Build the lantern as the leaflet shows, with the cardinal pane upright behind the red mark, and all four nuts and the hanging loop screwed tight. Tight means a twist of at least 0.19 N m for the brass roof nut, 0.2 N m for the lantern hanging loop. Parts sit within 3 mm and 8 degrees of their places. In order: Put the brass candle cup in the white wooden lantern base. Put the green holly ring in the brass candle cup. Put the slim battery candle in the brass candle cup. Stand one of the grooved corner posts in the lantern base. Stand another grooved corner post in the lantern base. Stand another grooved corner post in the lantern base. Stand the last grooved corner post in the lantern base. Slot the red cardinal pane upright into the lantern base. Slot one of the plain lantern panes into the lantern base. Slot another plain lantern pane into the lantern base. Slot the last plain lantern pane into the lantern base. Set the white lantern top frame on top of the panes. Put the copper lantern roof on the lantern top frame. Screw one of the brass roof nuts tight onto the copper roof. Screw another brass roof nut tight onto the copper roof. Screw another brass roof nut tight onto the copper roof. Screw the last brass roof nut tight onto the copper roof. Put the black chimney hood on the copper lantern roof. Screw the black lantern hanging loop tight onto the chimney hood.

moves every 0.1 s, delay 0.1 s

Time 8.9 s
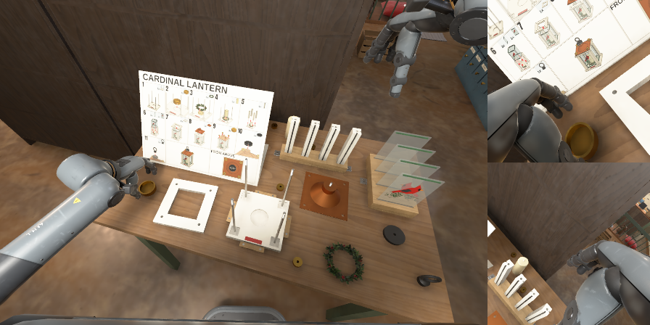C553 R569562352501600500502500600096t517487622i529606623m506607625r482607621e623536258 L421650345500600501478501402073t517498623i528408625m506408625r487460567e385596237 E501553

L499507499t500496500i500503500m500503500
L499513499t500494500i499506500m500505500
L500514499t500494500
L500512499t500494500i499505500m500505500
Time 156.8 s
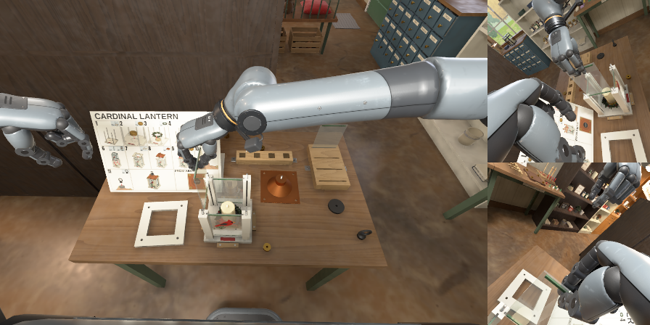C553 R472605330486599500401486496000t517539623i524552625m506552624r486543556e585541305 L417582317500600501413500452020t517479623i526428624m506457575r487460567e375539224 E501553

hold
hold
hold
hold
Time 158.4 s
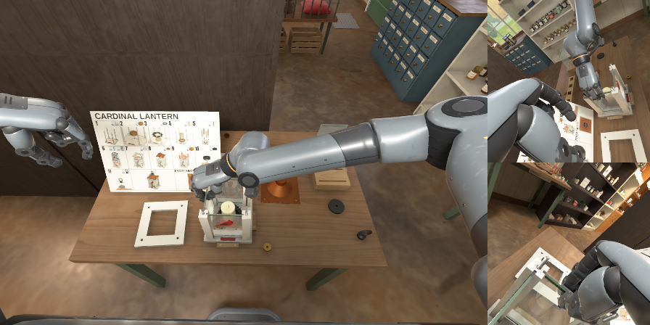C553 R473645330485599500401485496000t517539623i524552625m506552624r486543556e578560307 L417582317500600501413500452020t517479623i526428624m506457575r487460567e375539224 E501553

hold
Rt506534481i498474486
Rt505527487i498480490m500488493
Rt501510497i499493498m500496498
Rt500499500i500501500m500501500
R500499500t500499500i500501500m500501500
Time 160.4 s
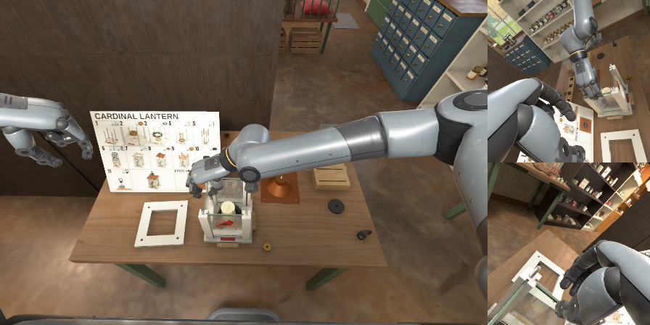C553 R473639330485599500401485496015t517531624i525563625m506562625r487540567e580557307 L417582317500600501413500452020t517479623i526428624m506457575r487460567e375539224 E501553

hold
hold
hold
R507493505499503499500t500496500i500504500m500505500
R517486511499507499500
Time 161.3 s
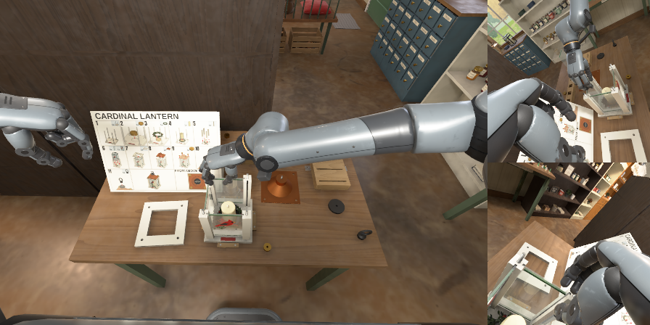C553 R487631340487599501402487517024t517527624i525567625m506567625r487540567e592549302 L417582317500600501413500452020t517479623i526428624m506457575r487460567e375539224 E501553

R548489533497520498500
R548492533498520498500
R548496533498520498500
R549500534498521498500e513495488
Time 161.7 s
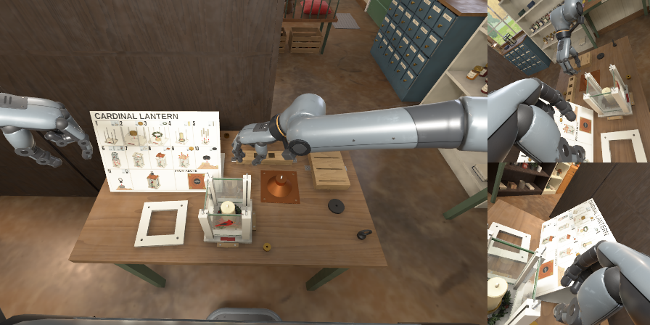C553 R508626353490599500412491546024t517527624i525567625m506567625r487540567e602546294 L417582317500600501413500452020t517479623i526428624m506457575r487460567e375539224 E501553

R550504534498521498500
R549506534499521498500
R548508534499521498500
R548508534499520497500
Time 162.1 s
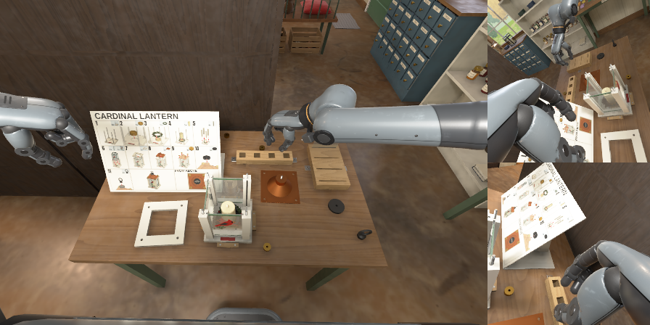C553 R533628370493600500433495574024t517527624i525567625m506567625r487540567e606547290 L417582317500600501413500452020t517479623i526428624m506457575r487460567e375539224 E501553

R549508533499520497500
R549507533499521498500e500504500
R549507533499521498500e497504503
R548507534500520498500
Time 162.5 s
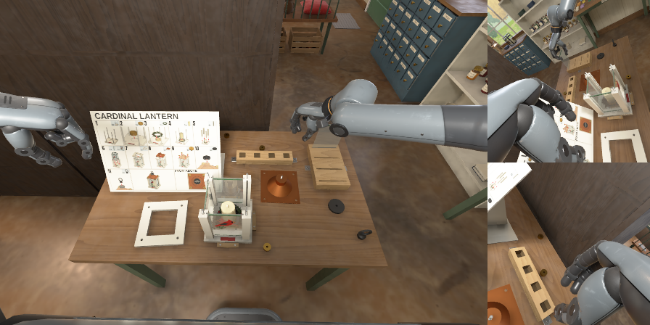C553 R555632384496600499459499591024t517527624i525567625m506567625r487540567e606549290 L417582317500600501413500452020t517479623i526428624m506457575r487460567e375539224 E501553

R548508534500521497500
R548508534500521497500
R545508531500519498500
R539509527501517498500
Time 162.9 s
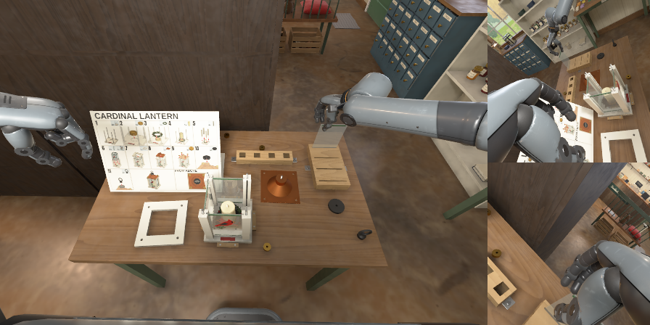C553 R573635396498600499485501599024t517527624i525567625m506567625r487540567e602554294 L417582317500600501413500452020t517479623i526428624m506457575r487460567e375539224 E501553

R528509520501512498500
R517509512501507499500e489507509
R507506506501504499500
hold
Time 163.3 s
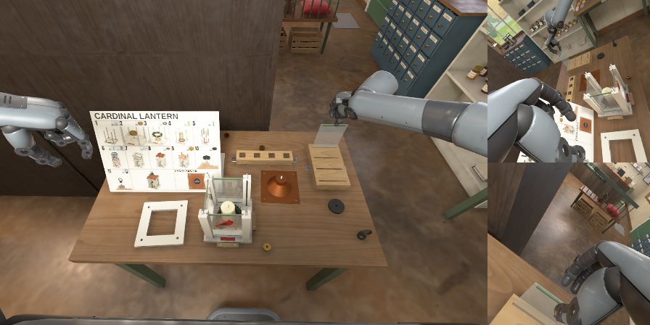C553 R584639404499600500502500600024t517527624i525567625m506567625r487540567e598557297 L417583317500600501413500452020t517479623i526428624m506457575r487460567e375539224 E501553

hold
hold
R501509500500499500500t500503500i500497500m500497500
R501519500t500505500i500495500m500495500
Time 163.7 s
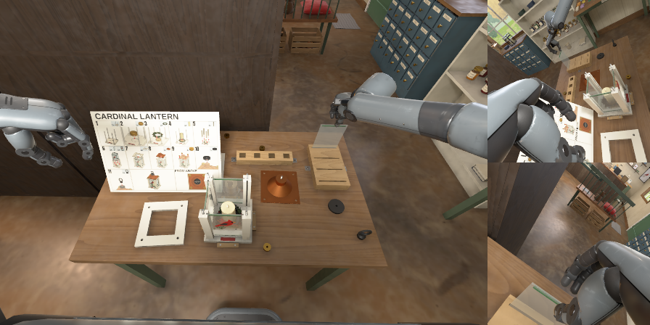C553 R585640404500600500502500600024t517527624i525567625m506567625r487540567e597558297 L417583317500600501413500452020t517479623i526428624m506457575r487460567e375539224 E501553

R500521500500499500500t500505500m500495500
R499517500t500505500i500495500m500495500
R499510499t500504500i500495500m500495500
Rt500504500i500495500m500495500
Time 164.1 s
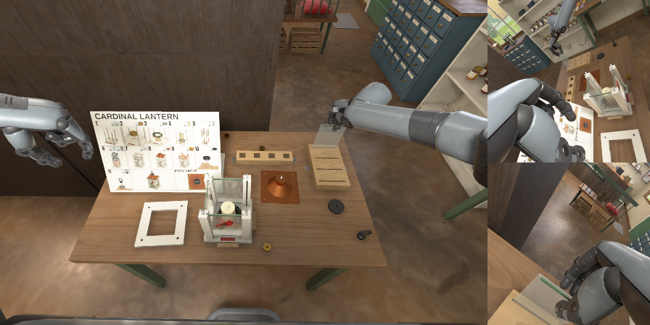C553 R584648404500600500501500600013t517532624i525562625m506561625r487540567e595563298 L417583317500600501413500452020t517479623i526428624m506457575r487460567e375539224 E501553

Rt500504500i500495500m500495500
R501500500t500504500i499495500m500495500
Rt500505500i499495500m500495500
Rt500505500i500495500m500495500
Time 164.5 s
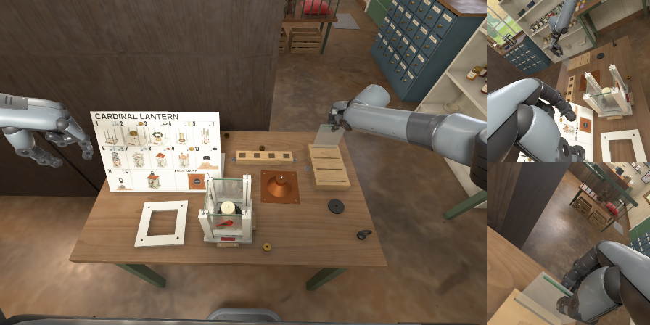C553 R585648404500600500501500600001t517537624i524555625m506555625r487540567e595563298 L417583317500600501413500452020t517479623i526428624m506457575r487460567e375539224 E501553

Rt500501499i500499499m500499499
Rt502515494i499492497m500493496r500500499
Rt504530485i499486493m500487491r500500497
Rt506538478i498480490m500482488
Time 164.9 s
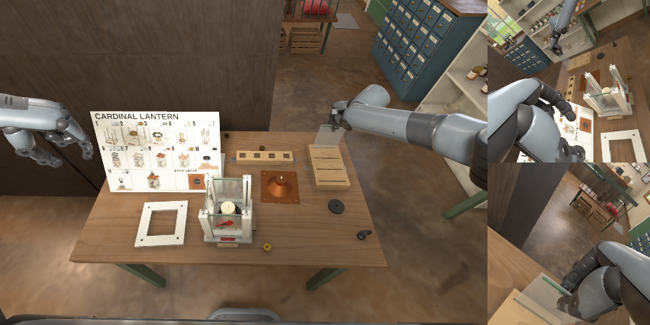C553 R585648404500600500501500600000t517538623i524554625m506553624r487540566e595563298 L417583317500600501413500452020t517479623i526428624m506457575r487460567e375539224 E501553

Rt506536479m500482489r500500497
Rt506536480r500500497
Rr500500497
Rr500500497
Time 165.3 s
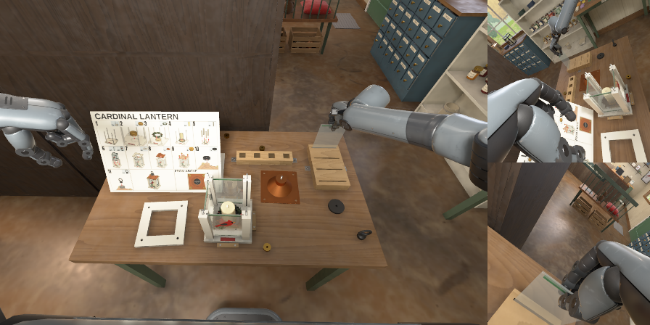C553 R585648404500600500501500600000t516540623i524553624m506553624r487540562e595563298 L417583317500600501413500452020t517479623i526428624m506457575r487460567e375539224 E501553

hold
Rr500500497
hold
R500498499
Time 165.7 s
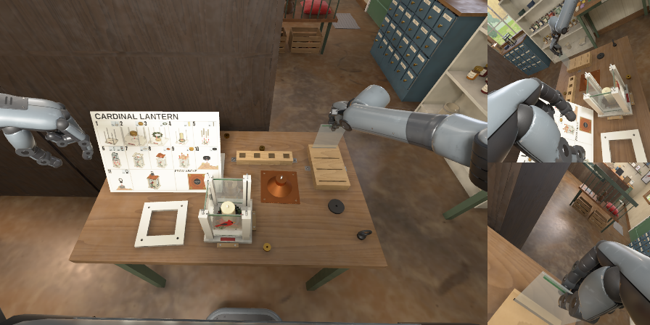C553 R585648404500600500501500600000t516540623i524553624m506553624r487540559e595563298 L417583317500600501413500452020t517479623i526428624m506457575r487460567e375539224 E501553

Rr500501498
hold
hold
R500495500r500502499
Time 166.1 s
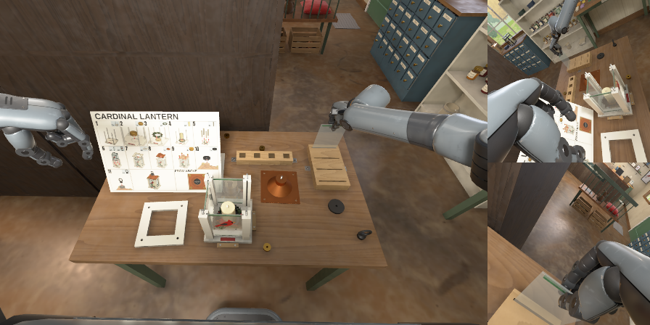C553 R585648404500600500501500600000t516540623i524553624m506553624r487541557e595563298 L417583317500600501413500452020t517479623i526428624m506457575r487460567e375539224 E501553

R500489500
R500482500
R498476498
R492473492499496500500
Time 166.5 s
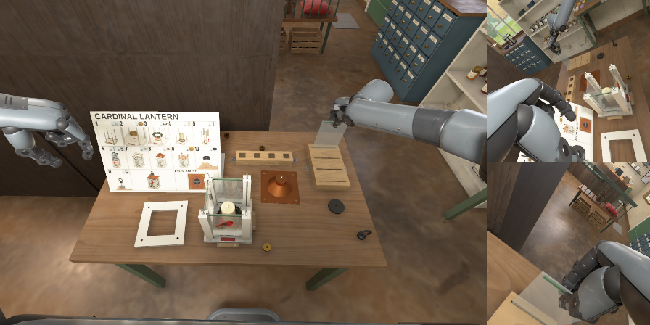C553 R584641404500600500501500600000t516540623i524553624m506553624r486543556e598559297 L417583317500600501413500452020t517479623i526428624m506457575r487460567e375539224 E501553

R484472484499490501500e516476490
R474471475500485501500
R466471468500481501500
R463471465499479501500
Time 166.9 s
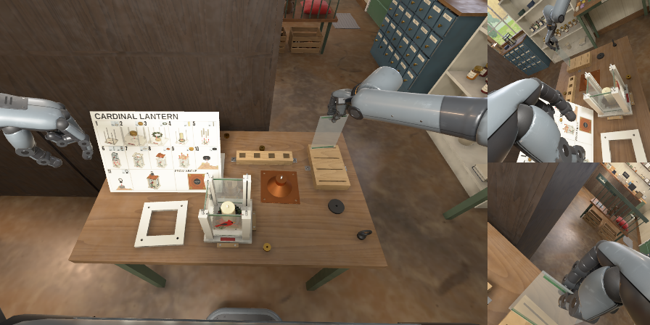C553 R574629394500600501480499598000t516540623i524553624m506553624r486543556e606549290 L417583317500600501413500452020t517479623i526428624m506457575r487460567e375539224 E501553

R462471464499478501500
R461472464500478502500
R461472464500478502500
R462472464499478501500
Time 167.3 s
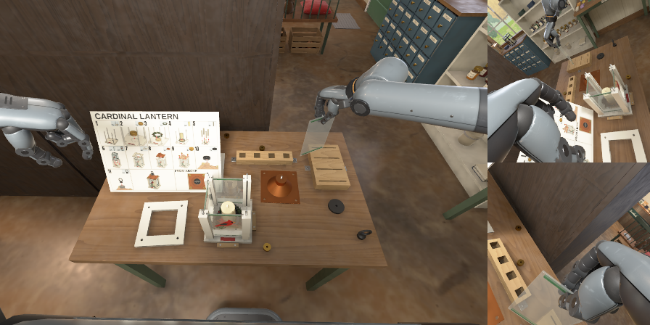C553 R557617379498600501450498587000t516540623i524553624m506553624r486543556e611541283 L417583317500600501413500452020t517479623i526428624m506457575r487460567e375539224 E501553

R462472464499478501500e504484491
R461472464500478502500e502484493
R461472464500478502500
R461473464500477501500
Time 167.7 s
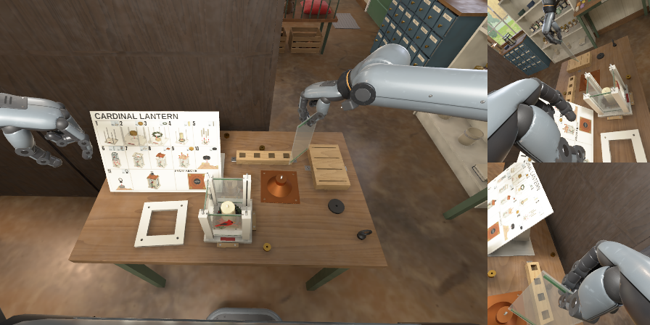C553 R541605364496600501425497566000t516540623i524553624m506553624r486543556e613535280 L417582317500600501413500452020t517479623i526428624m506457575r487460567e375539224 E501553

R461475464500477501500
R459479463500477502500
R458483461500476502500
R457488460500475501500
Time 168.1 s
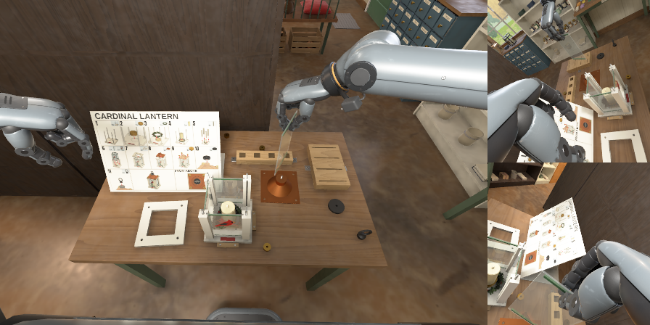C553 R523595348495600501407495537000t516540623i524553624m506553624r486543556e612533281 L417582317500600501413500452020t517479623i526428624m506457575r487460567e375539224 E501553

R458492461501475501500e490500514
R460496463501477502500t507535480i498480490m500483490e487499516
R465499467500480502500e487501516
R475503476500486501500e489506514
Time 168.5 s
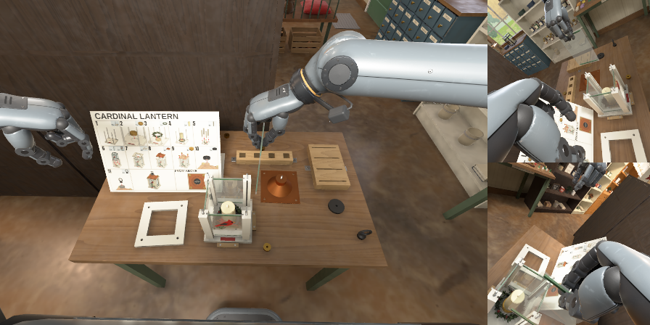C553 R505594331493600500400493501000t517540623i524553624m506553624r486543556e607533287 L417582317500600501413500452020t517479623i526428624m506457575r487460567e375539224 E501553

R484505485500491501500e494507509
R493504493e496504505
hold
hold
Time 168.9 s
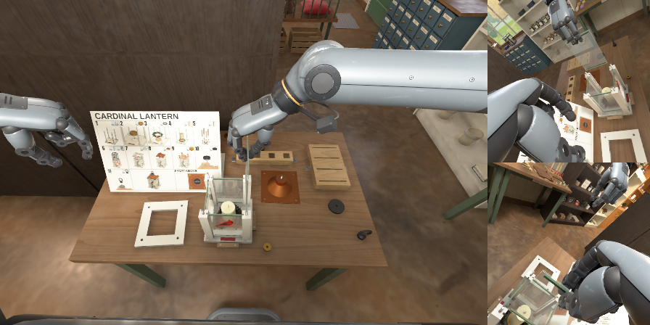C553 R502595329492600500400492496000t517540623i524553624m506553624r486543556e605535289 L417582317500600501413500452020t517479623i526428624m506457575r487460567e375539224 E501553

hold
R500505500500502500500
R500510500500503499500
R500512500500502499500
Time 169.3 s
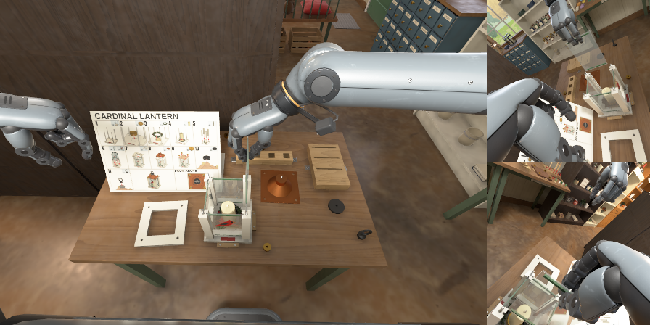C553 R502597329493600500400493498000t517540622i524553624m506553624r486543556e605535290 L417582317500600501413500452020t517479623i526428624m506457575r487460567e375539224 E501553

R500511500
R500509500500501500500
R500505500
R500504500
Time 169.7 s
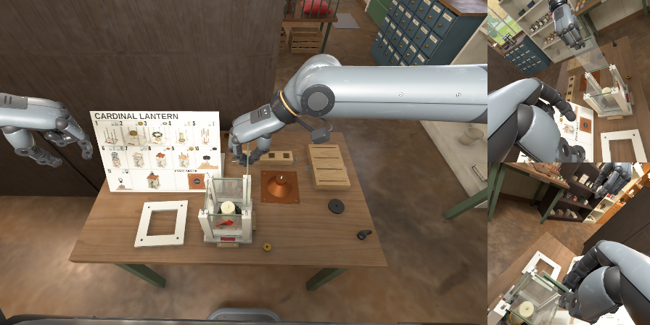C553 R502601329493600500400493499000t517540622i524553624m506553624r486543556e605537290 L417582317500600501413500452020t517479623i526428624m506457575r487460567e375539224 E501553

R500503499
R500502499
hold
hold
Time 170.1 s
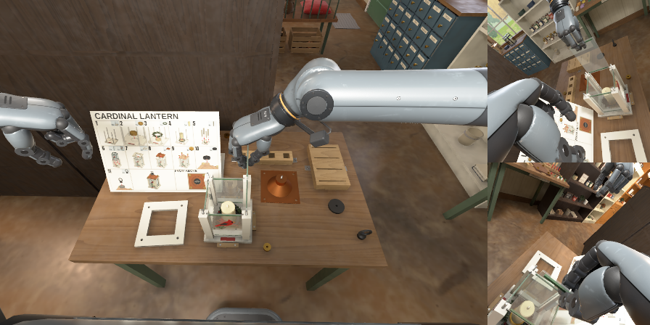C553 R502602329493600500400493499000t517540622i524553624m506553624r486543556e605537290 L417582317500600501413500452020t517479623i526428624m506457575r487460567e375539224 E501553

R500499500
hold
R500501500
R500503500
R500504500
R500504500t507535480i498479489
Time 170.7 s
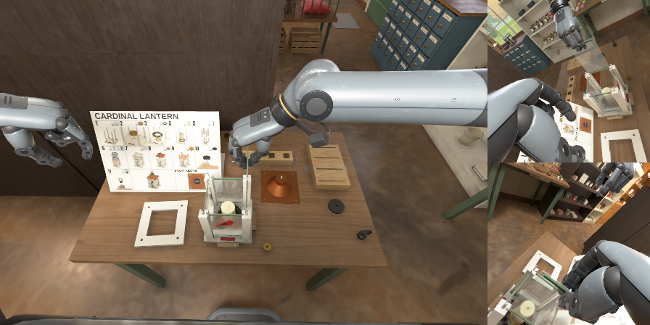C553 R502603329493600500400493499000t517540622i524553624m506553624r486543556e605538290 L417582317500600501413500452020t517479623i526428624m506457575r487460567e375539224 E501553

R500504500
R500504500
R501504500
R501504500
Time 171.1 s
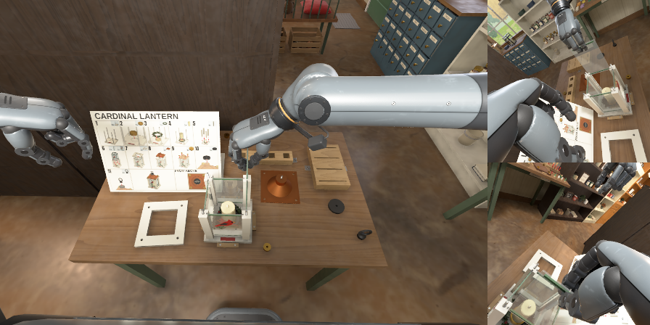C553 R502605329493600500400493499000t517540623i524553624m506553624r486543556e605539291 L417582317500600501413500452020t517479623i526428624m506457575r487460567e375539224 E501553

R500503500
hold
hold
hold
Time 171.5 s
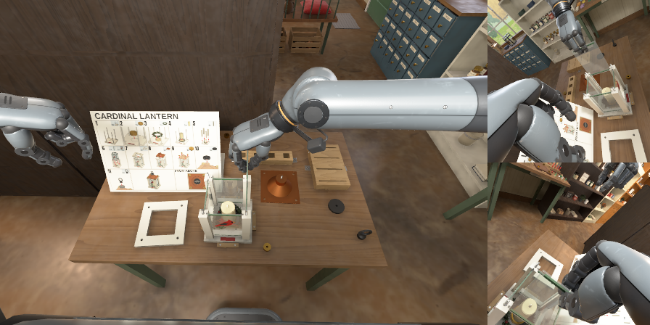C553 R502607329493600500400493499000t517540623i524553624m506553624r486543556e605539291 L417582317500600501413500452020t517479623i526428624m506457575r487460567e375539224 E501553

R500511500
R500524500e497506504
R500536499
R500542500
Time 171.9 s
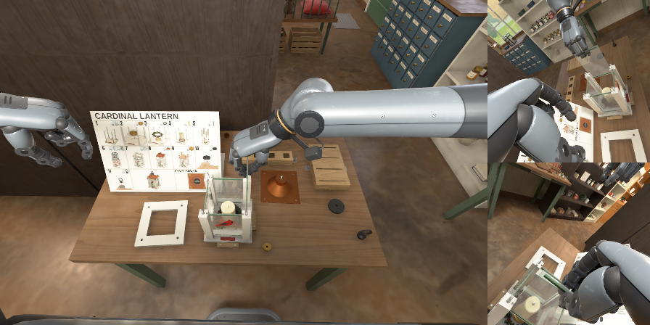C553 R502618329493600500400493499000t517540623i524553624m506553624r486543556e603542293 L417582317500600501413500452020t517479623i526428624m506457575r487460567e375539224 E501553

R500546500
R500546500
R500543499501500500500e492521506
R500538499e494517504
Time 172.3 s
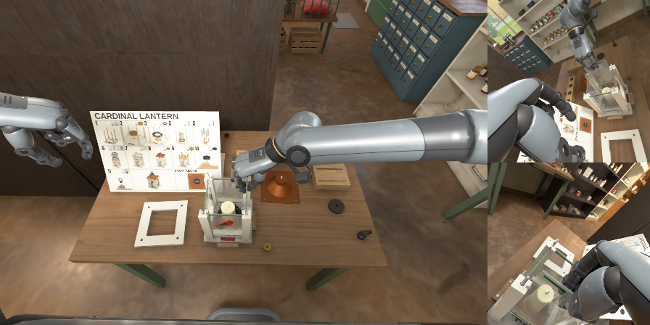C553 R502636329494600500400494499000t517540623i524553624m506553624r486543556e600553295 L417582317500600501413500452020t517479623i526428624m506457575r487460567e375539224 E501553

R500528500e495512503
R501518500
R501508500
hold
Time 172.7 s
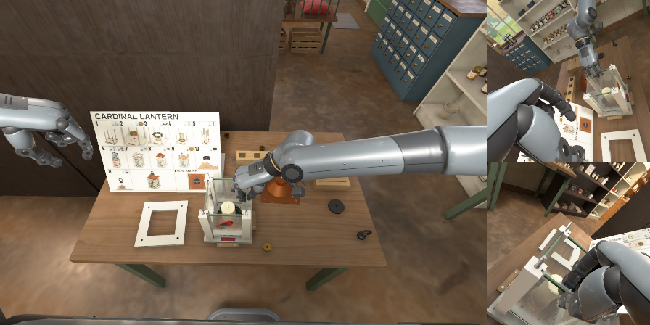C553 R502645329494600500400494499000t517540623i524553624m506553624r486543556e599557296 L417583317500600501413500452020t517479623i526428624m506457575r487460567e375539224 E501553

hold
hold
Rt504519492i499489495m500491495
Rt501500500i500499500m500499500
R500499500t500499500i500501500m500501500
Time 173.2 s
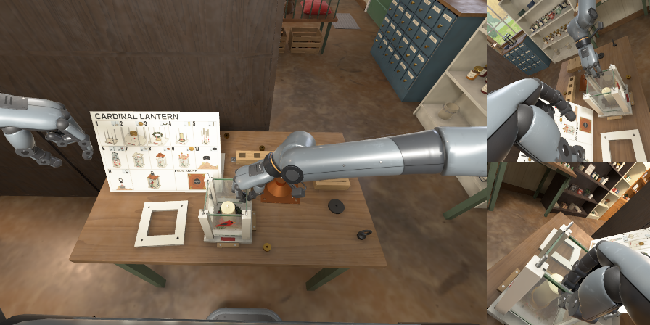C553 R502645329494600500400494499000t517539623i524554625m506553624r486543556e599557296 L417583317500600501413500452020t517479623i526428624m506457575r487460567e375539224 E501553

R500498500t500499500i500501500m500502500
Rt500499499i500502499m500502499
R500498499t500498499i500502499m500503499
R500495499t500493500i501508500m500507500r500498504
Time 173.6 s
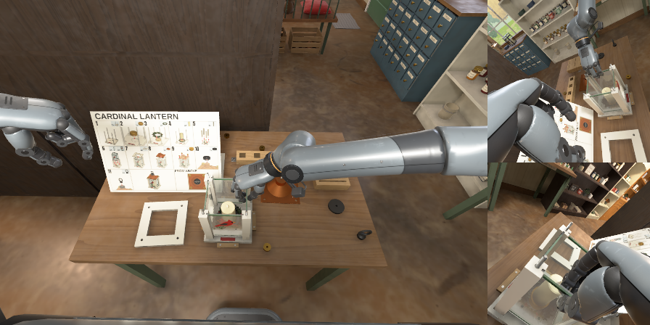C553 R502645329494600500400494499003t517537623i524556624m506556624r486543556e599557296 L417583317500600501413500452020t517479623i526428624m506457575r487460567e375539224 E501553

R500491500r500497506
R500488500t500496501i500505501r500498507
R500486500i500501500r500499506
R500490500r500500505
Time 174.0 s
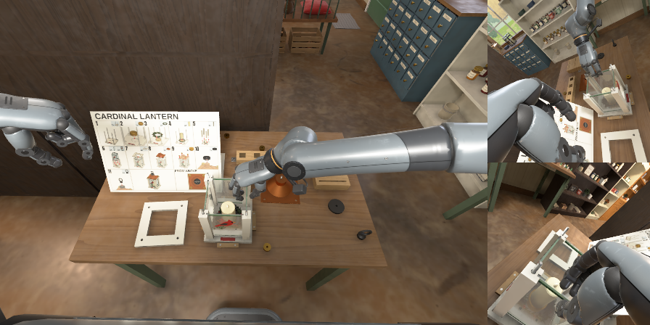C553 R502639329494600500400494499015t517531623i525563625m506562624r487540564e600554296 L417583317500600501413500452020t517479623i526428624m506457575r487460567e375539224 E501553

hold
hold
hold
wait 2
R500501500
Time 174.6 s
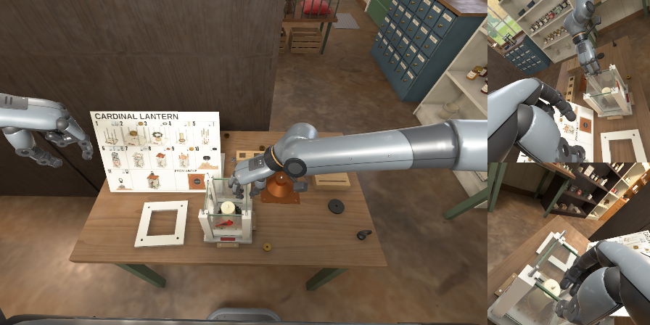C553 R502639329494600500400494499014t517531623i525562624m506562624r487540566e600554296 L417583317500600501413500452020t517479623i526428624m506457575r487460567e375539224 E501553

hold
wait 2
Lt500501500i500498501m500500501
Lt500508501i501490502m500499511
Lt500520501i502478502m500485534
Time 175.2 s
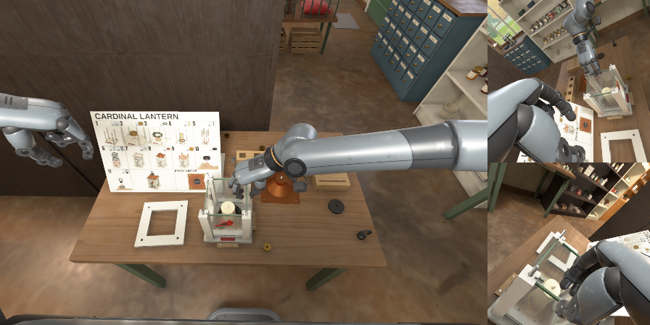C553 R502639329494600500400494499014t517531623i525562624m506562624r487540566e600554296 L417583317500600501413500452023t517481624i526425625m506457577r487460567e375539224 E501553

Lt500528500i502474500m500455547
Lt500526498i502476497m500442538
Lt500517497m500450517
Lm500473502
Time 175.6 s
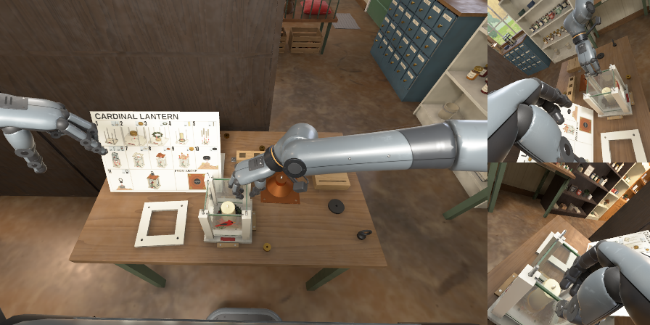C553 R502639329494600500400494499014t517531623i525562624m506562624r487540566e600554296 L417583317500600501413500452094t517510623i529396624m506403626r487460567e375539224 E501553

Lm500489499
hold
R505496499500501500500 L500504500500501500500t500495502i499506501m500507500
R514488498500503499500 L499513502500503500500t500489502i499511501m500512500
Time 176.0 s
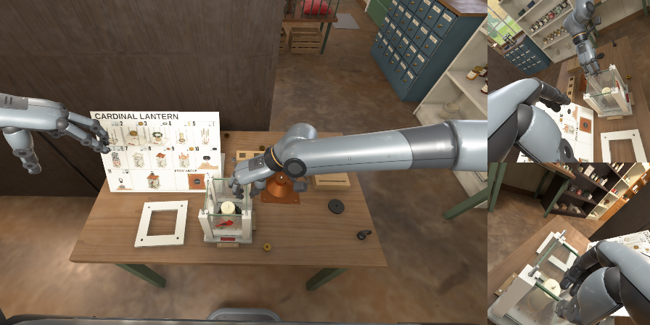C553 R503639329494600500400494500014t517531623i525562624m506562624r487540566e601554295 L417583317500600501412500452096t517512622i529396624m506394625r487460567e375539224 E501553

R528481496500505499500 L499526503500505500500i499511501m500512500e499490507
R542479492499508499500 L499541503500506500500t500488501i499508499m500512500e499484512
R552479490499510499500 L499551504500507500500i499507499m500512500e499480522
R556478490499511499500 L499556504500508500500i499509499m500511500e498482528
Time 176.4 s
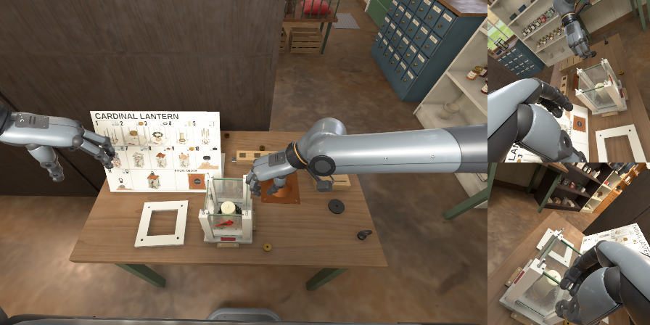C553 R519630326495600501401495511014t517531623i525562624m506562624r487540566e613545282 L417599319500600500408500460071t517498625i528410625m506410625r487460567e375532230 E501553

R557479490499511499500 L499558505501508500500t500496498i500503500m500505500e498491534
R557479490499511498500 L498559505501508500500t500493499i500504500m500503500
R558479489499511498500 L497559505501508501500t500501500m500502500
R558479489499511498500 L497559505501508501500t500494500i499507499m500506499r500500498e500510542
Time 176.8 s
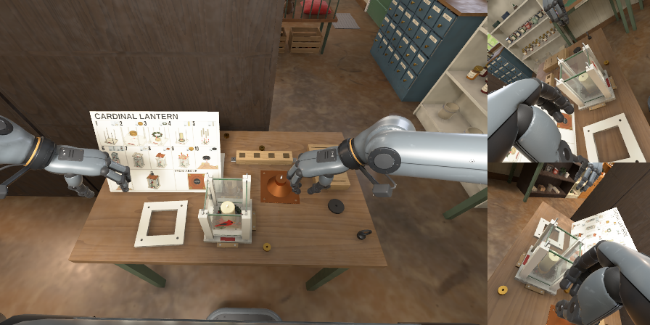C553 R544620321497600501404497528014t517531623i525562624m506562624r487540566e622534257 L416625322500600500404500472060t517493624i527416625m506417625r487460567e374530247 E501553

R558479489499511498500 L498558505501508500500t500497500i500502500m500501500r500499500
R558479490499511498500 L499559504500508500500t500494500i500501500m500502500
R556480490499511499500 L498558506501508501500t501487499i500505500m500504499r500500498
R553482491499510499500 L498558506501508501500t500499500i500499500m500499500r500500501
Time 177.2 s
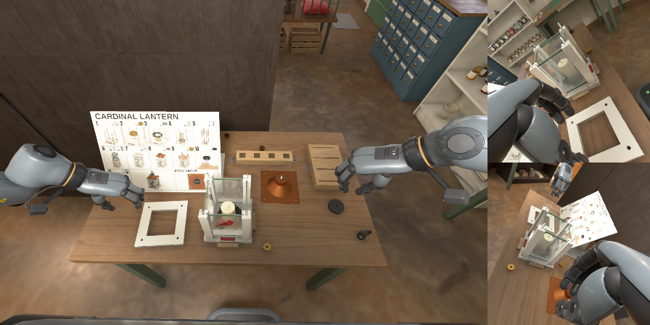C553 R572610316499600501411499546014t517531623i525562624m506562624r487540566e622525234 L415654324500600500401500485047t517485624i526421625m506421624r487459565e375540265 E501553

R544488493499508499500e494496470 L499555505501507500500i500499500
R531495496499506499500 L499551504501506500500m500496501
R518500498 L499542504501505500500
R508501499499501499500 L499530503500504501500
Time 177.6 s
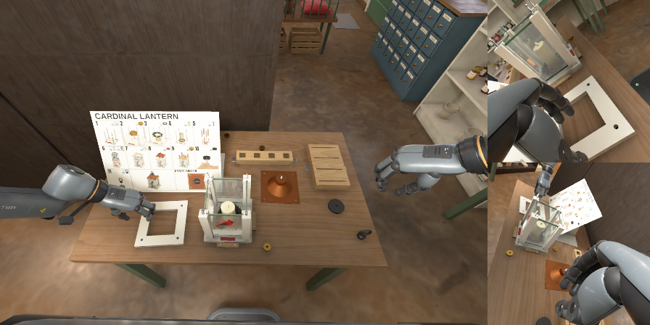C553 R583608314500600501415500552014t517531623i525562624m506562624r487540566e620524225 L415674326500600500400501494054t517489624i527418625m506418625r487459567e380556276 E501553

L500518502
L500507500
L500501499501500500500
R500500499 L500499499
